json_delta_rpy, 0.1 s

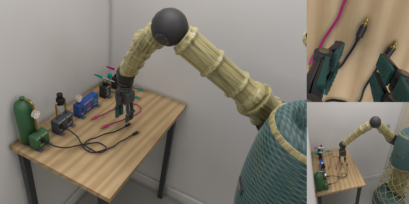R 667 -496 943, -1 2 -100, -88 47 2, 50. Base. Camera 478 685 1856, 4 -82 -57, -99 -11 9

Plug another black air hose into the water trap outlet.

{"arm": {"position": {"x": -3.6, "y": -2.7, "z": -2.2}, "rotation": {"roll": -0.3, "pitch": -0.2, "yaw": -1.8}}}
